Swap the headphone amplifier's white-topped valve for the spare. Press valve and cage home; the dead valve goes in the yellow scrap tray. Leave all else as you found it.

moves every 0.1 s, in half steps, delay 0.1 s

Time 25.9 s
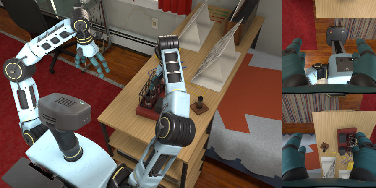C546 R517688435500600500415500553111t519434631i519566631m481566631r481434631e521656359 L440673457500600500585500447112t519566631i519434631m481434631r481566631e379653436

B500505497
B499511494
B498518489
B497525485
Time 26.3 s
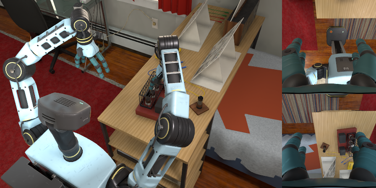C546 R516688435500600500415500553111t519434631i519566631m481566631r481434631e519656360 L439672458500600500585500447112t519566631i519434631m481434631r481566631e378653437

B497531481
B497537478
B497543475
B497548472
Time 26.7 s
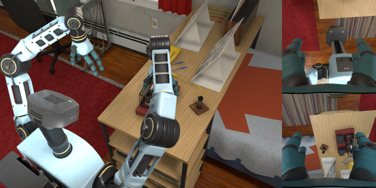C546 R509687435500600500418500558111t519434631i519566631m481566631r481434631e508656361 L433672462500600500582500442112t519566631i519434631m481434631r481566631e371654446

B497553469
B496557466
B495561463
B495563461
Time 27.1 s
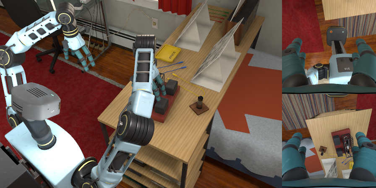C546 R496687438500600500424500565111t519434631i519566631m481566631r481434631e488657366 L423672472500600500576500435112t519566631i519434631m481434631r481566631e360654462

B495565460
B495567459
B495569459
B495569458
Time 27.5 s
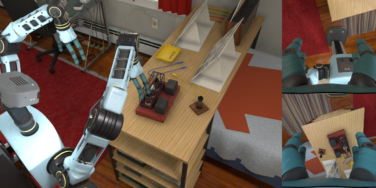C546 R481688443500600500432500573111t519434631i519566631m481566631r481434631e464657373 L413672485500600500568500427112t519566631i519434631m481434631r481566631e348654482

B495568459
B495569457
B493568458
B494564463
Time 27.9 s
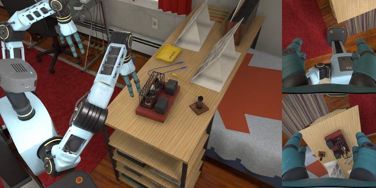C546 R472689449498600500442499581111t519434631i519566631m481566631r481434631e439655381 L409673499498600500558501419112t519566631i519434631m481434631r481566631e334655507

B495560466
B495556469
B496551470
B498546472
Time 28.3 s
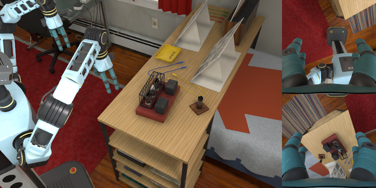C546 R452687454500600501451499587111t519434631i519566631m481566631r481434631e418656397 L395671510500600501549501413112t519566631i519434631m481434631r481566631e327656530

B498541475
B497535478
B497529481
B497525483
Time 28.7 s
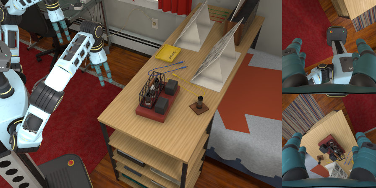C546 R445688466500600499457500590111t519434631i519566631m481566631r481434631e406655406 L393672526500600499543499410112t519566631i519434631m481434631r481566631e324656545

B498518489
B499510494
hold
B502504495
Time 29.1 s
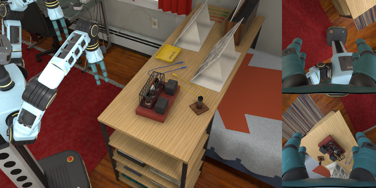C546 R441687466500600500460500592111t519434631i519566631m481566631r481434631e399655405 L391672529500600500540500408112t519566631i519434631m481434631r481566631e323655551

B505510486
B509519475
B512527466
B515534455
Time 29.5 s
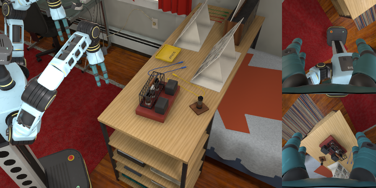C546 R443688466499600500464500593111t519434631i519566631m481566631r481434631e398655408 L395672530500600500536500407112t519566631i519434631m481434631r481566631e327656556

B518541447
L498504504 B520545441
B522550435
B524554429
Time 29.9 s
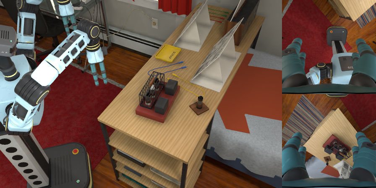C546 R444687466500600500478500598111t519434631i519566631m481566631r481434631e391655415 L406672537500600500522500402112t519566631i519434631m481434631r481566631e343656572

B526557424
B527559421
B528562419
B529563417
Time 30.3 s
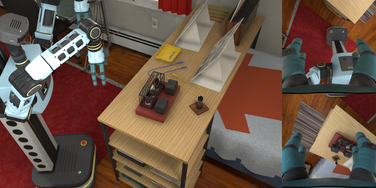C546 R445687466500600500500500600111t519434631i519566631m481566631r481434631e382655427 L423672543500600500500500400112t519566631i519434631m481434631r481566631e370655591

B530563416
B529562418
B528560421
B526558424
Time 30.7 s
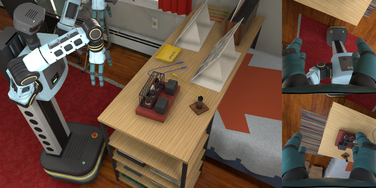C546 R447687465500600500524500597111t519434631i519566631m481566631r481434631e376655442 L445672545500600500476500403112t519566631i519434631m481434631r481566631e404655604

B524555427
B521550432
B519545439
B516540447
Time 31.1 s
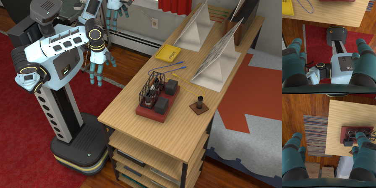C546 R449687464500600500544500590111t519434631i519566631m481566631r481434631e375655456 L463672543500600500456500410112t519566631i519434631m481434631r481566631e437655608

B514534456
B511527465
B507520475
B503513484
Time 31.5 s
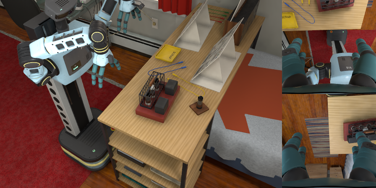C546 R453689463499600500556500583111t519434631i519566631m481566631r481434631e373655464 L478673539499600500444499417112t519566631i519434631m481434631r481566631e456654606

B501506492
hold
R494504498
hold
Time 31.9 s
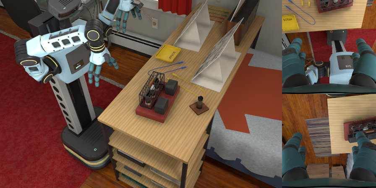C546 R448687463501600500558500581111t519434631i519566631m481566631r481434631e370654466 L475672539501600500441500419112t519566631i519434631m481434631r481566631e459654607

R499506502
hold
hold
hold
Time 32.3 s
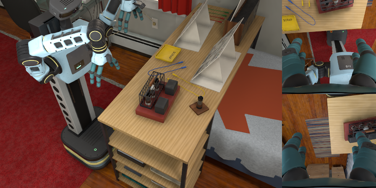C546 R450688463500600500558500581111t519434631i519566631m481566631r481434631e370654466 L478672538500600500442500419112t519566631i519434631m481434631r481566631e459654607

hold
hold
L506522492500514500500t500494500i500506500m500506500r500494500
R491502500 L514542478500532500500t500488500i500512500m500512500r500488500
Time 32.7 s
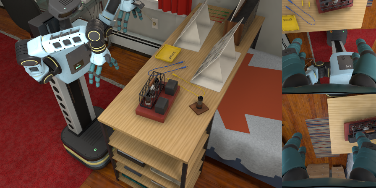C546 R450687463500600500558500581111t519434631i519566631m481566631r481434631e370654466 L477672538500600500442500419112t519566631i519434631m481434631r481566631e459654607

L529572458500556500500t500488500i500512500m500512500r500488500
L542592444500574500500t500489500i500511500m500511500r500489500
L549608436500584500500t500489500i500511500m500511500r500489500e566544437
L554616432498590499500t500489500i500511500m500511500r500489500e564550432
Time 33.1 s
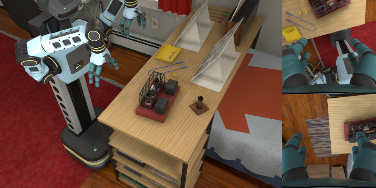C546 R449687463500600500558500581111t519434631i519566631m481566631r481434631e370654466 L482681533500600501423500436090t519552631i519447631m481447631r481553631e465657604

L552618431498594499500t500489500i500511500m500511500r500489500e562554427
L552618431498594499500t500489500i500511500m500511500r500489500e560560421
L552620431498594499500t500489500i500511500m500511500r500489500e555564417
L551622433497590501500t500488500i500511500m500511500r500489500e551568417
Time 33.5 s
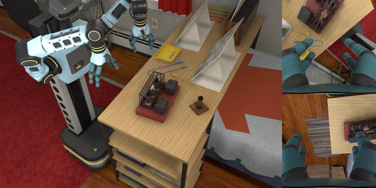C546 R449687463500600500558500581111t519434631i519566631m481566631r481434631e370654466 L492700522500600501401500483063t519538631i519459631m481459631r481541631e474664597

L546624439497580501500t500488500i500512500m500512500r500488500e545570421
L539624451498568499500t500494500i500512500m500512500r500488500
L523610466498548499500t500494500i500506500m500506500r500494500
L512588481496528498500i500506499m500506499r500494499
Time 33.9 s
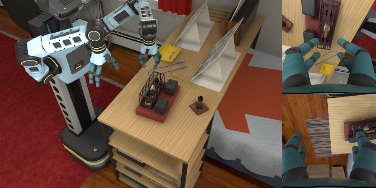C546 R450687463500600500558500581111t519434631i519566631m481566631r481434631e370654466 L500720511499600501405499530036t519525631i519473632m481473632r481527632e480673588

L501554492t500491497i500513496m500513496r500488496
L498528499498504499500t500498499i500502499m500502499r500498499
Lt500501500i500500501m500500501r500500501
hold
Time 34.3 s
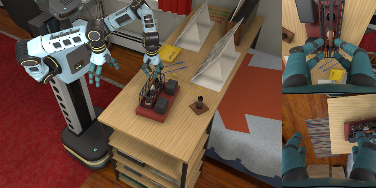C546 R449687463500600500558500581111t519434631i519566631m481566631r481434631e370654466 L502731509500600500409500541020t519518630i519482630m481482630r481518630e483677586

Lr500501501
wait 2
L493500501
L491500500
hold
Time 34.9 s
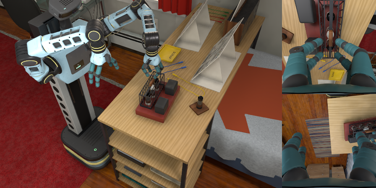C546 R449687463500600500558500581111t519434631i519566631m481566631r481434631e370654466 L502732509499600500409499541026t519521631i519479631m481479631r481521631e483678587

hold
hold
L488520502499500497500
L485540500
L487562501
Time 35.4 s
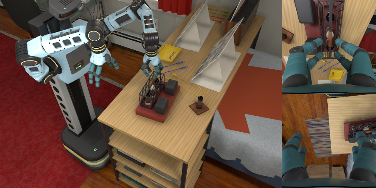C546 R449687463500600500558500581111t519434631i519566631m481566631r481434631e370654466 L502732509500600500409500541026t519521631i519479631m481479631r481521631e483678587

L491570500
L493566501e513534471
L493550501500502500500
L493530501
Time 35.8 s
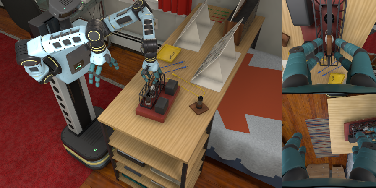C546 R449687463500600500558500581111t519434631i519566631m481566631r481434631e370654466 L501743509501600500409500541026t519521631i519479631m481479631r481521631e485681587

hold
hold
Lt500496501i500506500m500506500r500495500
hold
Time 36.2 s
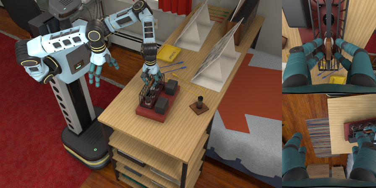C546 R449687463500600500558500581111t519434631i519566631m481566631r481434631e370654466 L500746508500600500409500542026t519521631i519479631m481479631r481521631e486681587

Lt500495500i500506500m500506500r500495500
Lt500494500i500506500m500506500r500495500
Lt500494500i500506500m500506500r500495500
Lt500494500i500506500m500506500r500495500
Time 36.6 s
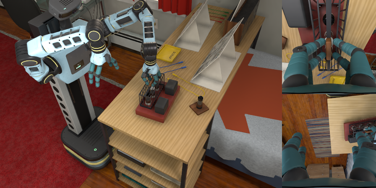C546 R449687463500600500558500581111t519434631i519566631m481566631r481434631e370654466 L500746508500600500409500542013t519515631i519486632m481486632r481515631e486681587

Li500501499m500501499r500495500
L495502502t500492497i500512495m500512495r500490496
Lt500478488i500533480m500533480r500470482
Lt500468477i500547460m500546460r500457463
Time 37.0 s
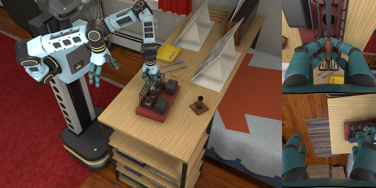C546 R449687463500600500558500581111t519434631i519566631m481566631r481434631e370654466 L500746509500600500409500542007t519511632i519487632m481488632r481511631e486681587

Lt500466473i500549453m500548453r500455456
L496496500t500466474i500548454m500548454r500455457
L496494500t500467475
L496490500
L495486502
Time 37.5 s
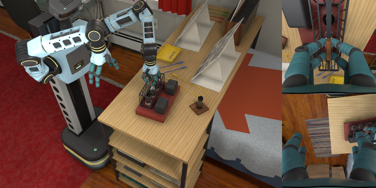C546 R450687463500600500558500581111t519434631i519566631m481566631r481434631e370654466 L501746508501600500409501542004t519510630i519489631m481489631r481510630e486682587

L495484502
L495480502
L495474502
L495472502
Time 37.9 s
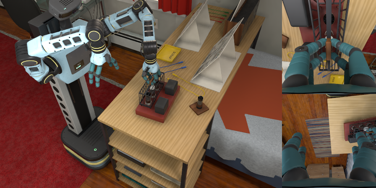C546 R449687463500600500558500581111t519434631i519566631m481566631r481434631e370654466 L501743509501600500409501542004t519509630i519489631m481489631r481510630e485681587

L495478502
L496486500
hold
hold
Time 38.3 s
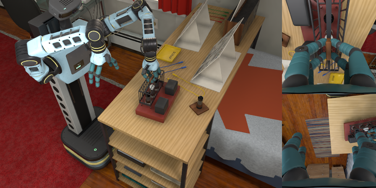C546 R449687463500600500558500581111t519434631i519566631m481566631r481434631e370654466 L501740509500600500409500542004t519509630i519489631m481489631r481510630e485680587

hold
L495480502
L493458501
L490426502
L480404502
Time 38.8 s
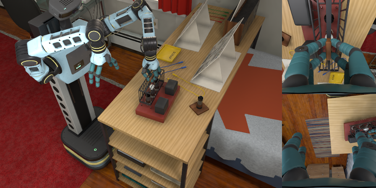C546 R450687463500600500558500581111t519434631i519566631m481566631r481434631e370654466 L501737509501600500409501542004t519509630i519489631m481489631r481510630e484679587

L455400504e479474473
L425414507e476470479
L398450508
L382488510
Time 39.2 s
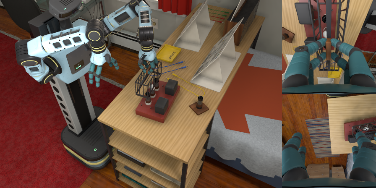C546 R449687463500600500558500581111t519434631i519566631m481566631r481434631e370654466 L495722509501600500409501542004t519509630i519489631m481489631r481510630e481673588

L380530511
L389560511t500467477
L409588509e513520480
L431608507e517528475
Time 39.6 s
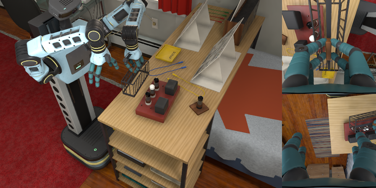C546 R449687463500600500558500581111t519434631i519566631m481566631r481434631e370654466 L477724511502600500409501542004t519509630i519489631m481489631r481510630e479670589

L456622505e523538471
L475626502e527548468
L487614501e527550468
L491598500e524546469
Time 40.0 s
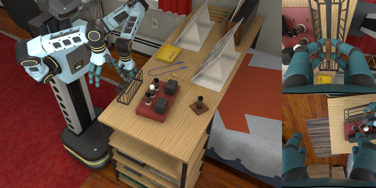C546 R449687463500600500558500581111t519434631i519566631m481566631r481434631e370654466 L469742511501600500409501542004t519509630i519489631m481489631r481510630e481673587

L493574501e519538476
L493554501e516532479
L495530502
L496516500t500474484i500541468m500541469r500462471
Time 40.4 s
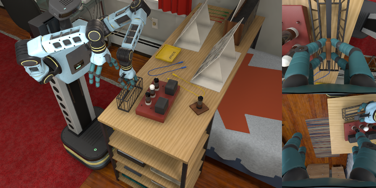C546 R449687463500600500558500581111t519434631i519566631m481566631r481434631e370654466 L469756511501600500409500542004t519509630i519489631m481489631r481510630e483677584

L496504500t500491496i500516493m500516493r500485493
Lt500501500i500499500m500499500r500501500
Lt500503500i500497500m500497500r500503500
Lt500504500i500495500m500495500r500504500
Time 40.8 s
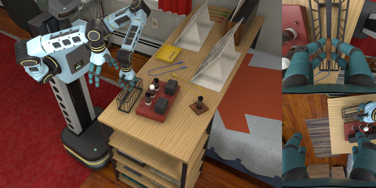C546 R449687463500600500558500581111t519434631i519566631m481566631r481434631e370654466 L468757511501600500409501542007t519511631i519488631m481488631r481512631e483678584

Lt500516500i500484499m500483499r500516500
Lt500518500m500485500r500518500
Lt500512500i500490499m500490499
Lt500503500i500497500m500497500r500504500
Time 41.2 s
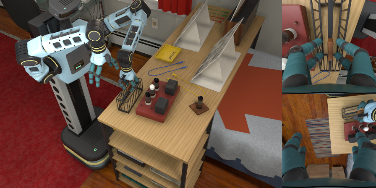C546 R450687463500600500558500581111t519434631i519566631m481566631r481434631e370654466 L469758511500600500409500542034t519525631i519476631m481475631r481524631e483678584

Lt500498500r500499500
hold
hold
Lr500499500
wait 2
L500480500
L508458501
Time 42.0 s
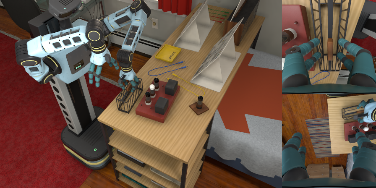C546 R449687463500600500558500581111t519434631i519566631m481566631r481434631e370654466 L469758511500600500409500542039t519527631i519472631m481472631r481528631e483678584

L534436502
L562428503
L594436504
L614450504e513522506
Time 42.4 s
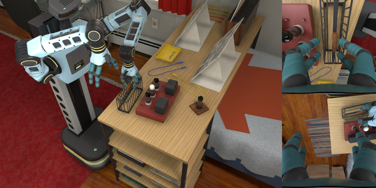C546 R449687463500600500558500581111t519434631i519566631m481566631r481434631e370654466 L474749512500600500409501542039t519527631i519472631m481472631r481528631e483677587

L624470506e514528493
L621488507e514532482
L595510506e516536474
L563526506e515534470
